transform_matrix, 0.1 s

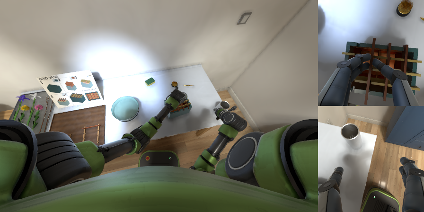R 381 -448 217, 19 -49 -85, -86 -49 9, 126, tips 0 -75 146, 12 74 147, -12 74 147. L 562 -136 152, 34 21 -92, 35 -93 -8, 1, tips 0 10 145, 12 -8 147, -12 -9 146. Base. Camera 98 -2 909, 48 0 -88, 0 -100 0
right matrix: 0.463 -0.865 0.193 0.381 -0.718 -0.494 -0.490 -0.448 0.519 0.088 -0.850 0.217; gripper: 0.126; thumb: 0.000 -0.075 0.146; index: 0.012 0.074 0.147; middle: -0.012 0.074 0.147
left matrix: 0.871 0.353 0.341 0.562 0.296 -0.932 0.209 -0.136 0.392 -0.081 -0.916 0.152; gripper: 0.001; thumb: 0.000 0.010 0.145; index: 0.012 -0.008 0.147; middle: -0.012 -0.009 0.146
base: 0.000 0.000 0.000

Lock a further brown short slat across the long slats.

right matrix: 0.463 -0.865 0.193 0.381 -0.718 -0.494 -0.490 -0.448 0.520 0.088 -0.850 0.217
left matrix: 0.861 0.370 0.349 0.562 0.313 -0.926 0.210 -0.137 0.401 -0.072 -0.913 0.145; gripper: 0.000; thumb: 0.000 0.005 0.144; index: 0.012 -0.003 0.145; middle: -0.012 -0.005 0.145
